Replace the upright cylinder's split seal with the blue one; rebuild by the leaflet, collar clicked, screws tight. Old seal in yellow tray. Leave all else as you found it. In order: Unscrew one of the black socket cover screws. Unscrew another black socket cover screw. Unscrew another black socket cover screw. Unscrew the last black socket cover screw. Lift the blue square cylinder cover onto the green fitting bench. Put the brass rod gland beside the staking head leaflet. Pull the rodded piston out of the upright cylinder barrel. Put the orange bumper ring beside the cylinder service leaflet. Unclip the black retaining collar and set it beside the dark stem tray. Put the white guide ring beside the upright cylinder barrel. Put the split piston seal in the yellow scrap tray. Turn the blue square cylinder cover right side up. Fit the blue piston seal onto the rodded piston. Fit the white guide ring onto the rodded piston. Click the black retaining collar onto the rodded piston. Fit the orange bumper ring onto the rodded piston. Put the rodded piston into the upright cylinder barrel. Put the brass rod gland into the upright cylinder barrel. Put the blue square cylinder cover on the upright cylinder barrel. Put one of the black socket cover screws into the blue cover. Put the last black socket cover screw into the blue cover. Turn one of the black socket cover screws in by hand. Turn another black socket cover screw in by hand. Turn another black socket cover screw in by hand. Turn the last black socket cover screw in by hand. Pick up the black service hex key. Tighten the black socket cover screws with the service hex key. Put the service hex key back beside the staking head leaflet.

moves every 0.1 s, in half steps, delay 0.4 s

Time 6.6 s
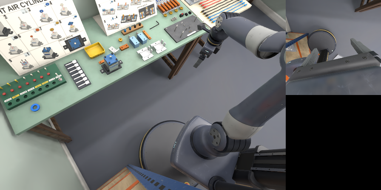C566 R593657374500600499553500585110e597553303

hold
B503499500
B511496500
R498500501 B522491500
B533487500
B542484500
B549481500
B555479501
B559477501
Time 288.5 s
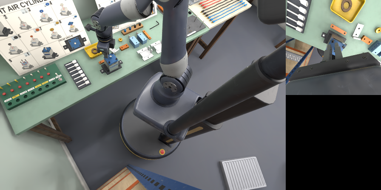C566 R473673381500600500517500599017e524554351

R503540493
R502524499
hold
hold
hold
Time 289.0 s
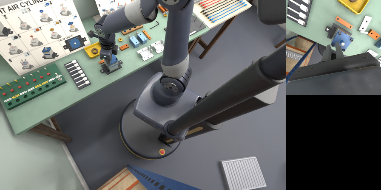C566 R476679374500600500517500599017e523554349

R493500507500500500495
R484500513
R487500501
R495498492
R516498487
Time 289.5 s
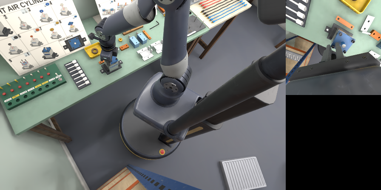C566 R476680374500600500517500599016e522554350

R534498490
R533500500
R517500511
R486500516
R467500512500500500500
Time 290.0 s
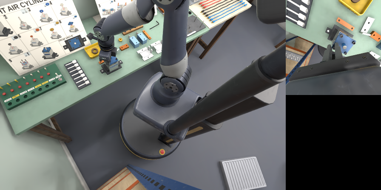C566 R477680373500600501517500599012e523554349

R469498503
R487498492
R516500487
R535500492
R535500499
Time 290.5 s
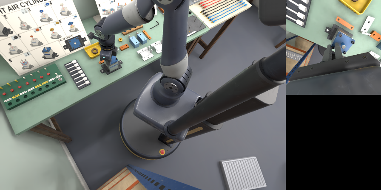C566 R474680374500600499517501599012e521555351

R515498512
R485498517
R465498513
R467500505
R487500492
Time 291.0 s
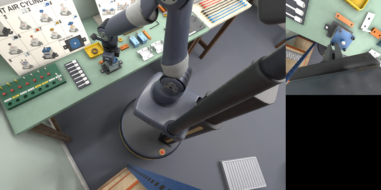C566 R479680374500600500517500599013e524553350

R516498487
R536498489
R535500499
R515500512
R485498517
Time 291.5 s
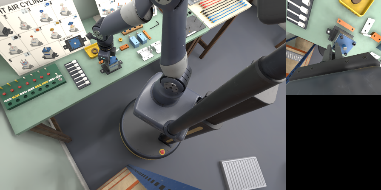C566 R475680374499600500517500599012e522554350

R465498513
R469500503
R487500492
R516500487
R537498490
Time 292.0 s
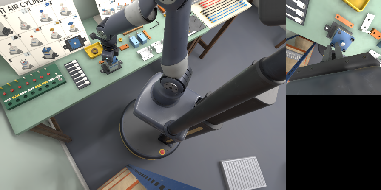C566 R476680374500600499516501599013e522554350

R535498499
R515500512
R485500517
R465500513
R467500505
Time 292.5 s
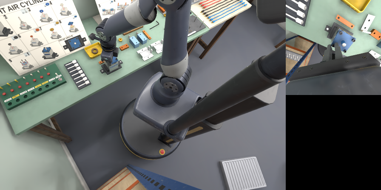C566 R479680373500600500517500599012e524553349

R487500492
R516498487
R534498490
R533498500
R515500512
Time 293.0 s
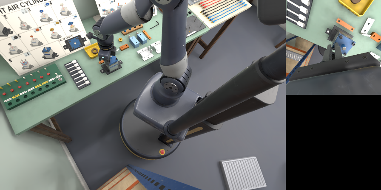C566 R474680374500600500517500599012e521555350

R485500517
R465500513
R467500505
R487500492
R516498487
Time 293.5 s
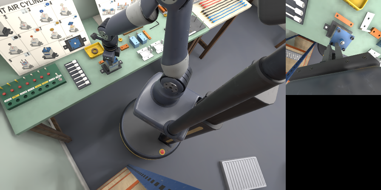C566 R478680374500600499517501599013e523554350

R536498489
R533500500
R515500512
R486498516
R465498513
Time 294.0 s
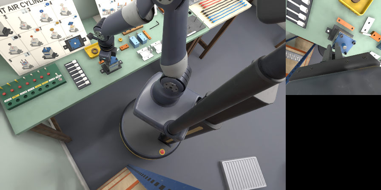C566 R477680373500600500517500599013e523554349

R469498503
R487500492
R516500487
R536500489
R535500499
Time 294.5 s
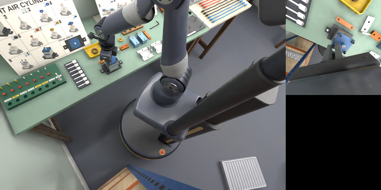C566 R474680374500600499517501599012e521555351

R517500511
R486498516
R465498513
R469498503
R487500492
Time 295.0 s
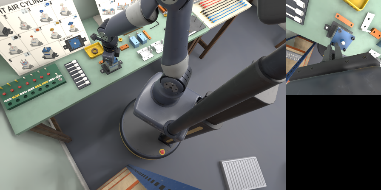C566 R479680374500600500517500599013e524553350

R516500487
R534500490
R532498494
R516494502
R505480504
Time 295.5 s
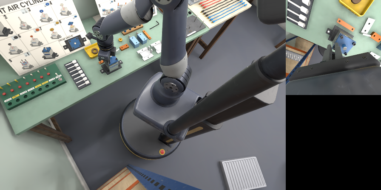C566 R475680374499600500517500599012e522554350

R504464507500500500505
R518456517
R530460528
R532494531
R526532526
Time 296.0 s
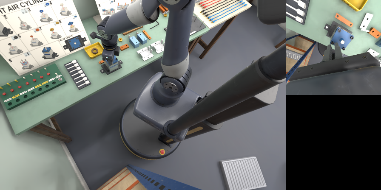C566 R479675374500600500517500599015e528552348

R514546515
R506540506
R503522501
hold
hold
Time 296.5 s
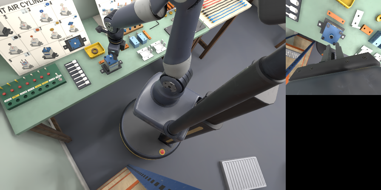C566 R485677380500600500517500599017e529552350

R491500508500500500495
R483500511
R486500500
R495498492
R517498486
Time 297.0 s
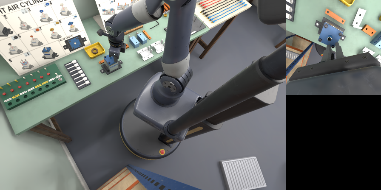C566 R485680381500600500517500599016e527553352

R534500490
R533500500
R515500512
R486500516
R465500513
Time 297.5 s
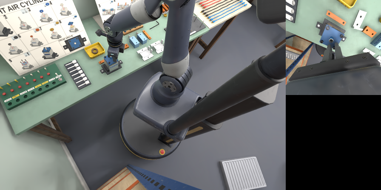C566 R486680379500600500517500599012e528553351

R469498503
R487498492
R516498487
R534500490
R533500500
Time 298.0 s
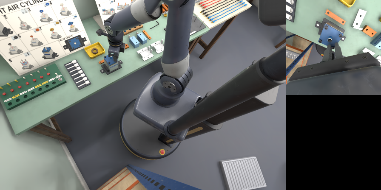C566 R483680380500600499517501599012e526553352

R515500512
R486500516
R465500513
R466500503
R487500492
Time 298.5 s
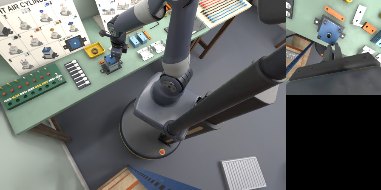C566 R488680380500600500517500599013e529552351

R516498487
R536498489
R533500500
R515500512
R486498516
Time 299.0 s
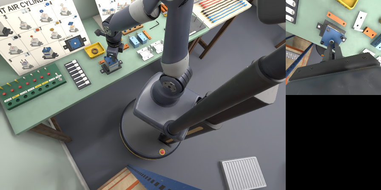C566 R484680380500600500516500599012e527553352

R465498513
R466498503
R486500493
R516500487
R536500489
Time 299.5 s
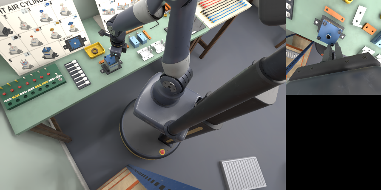C566 R485680380500600499516501599013e527553352

R533500500
R515498512
R486498516
R465498513
R467500505
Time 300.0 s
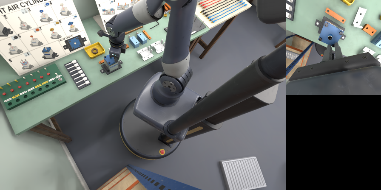C566 R487680380500600500517500599012e529552351

R487500492
R517500486
R536498489
R533500500
R515498512
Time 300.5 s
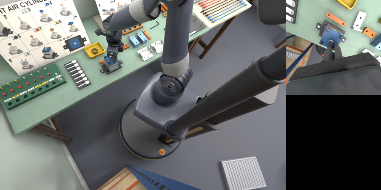C566 R483680380500600500517500599012e526553352

R485498517
R464498514
R467500505
R487500492
R516498487
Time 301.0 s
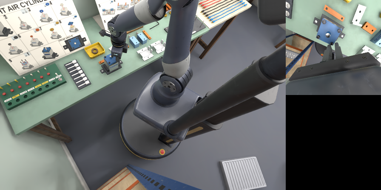C566 R487680380500600499516501599013e528553352

R534498490
R533500500
R517500511
R485500517
R464500514
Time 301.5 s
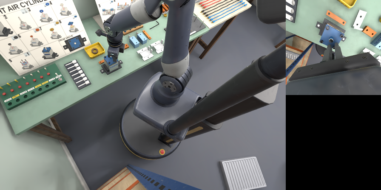C566 R486680380499600500517500599012e528553351

R466498503
R487498492
R516500487
R534500490
R533500500
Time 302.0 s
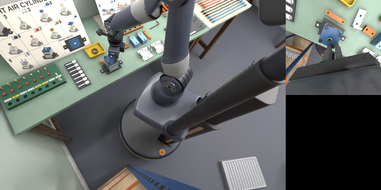C566 R483680380500600499517501599012e526553352

R517498511
R486500516
R465500513
R463498505
R484500494
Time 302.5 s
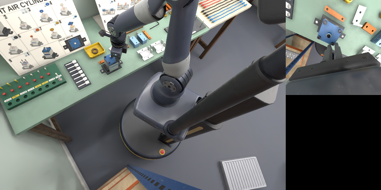C566 R488680380500600500517500599013e529552351

R516500487
R536500489
R530498495
R511492502
R502478506
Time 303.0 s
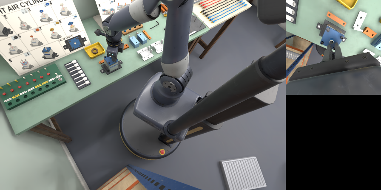C566 R484680380500600500516500599012e527553352

R495464510500500500505
R479456526
R462460541
R462494541
R471532533
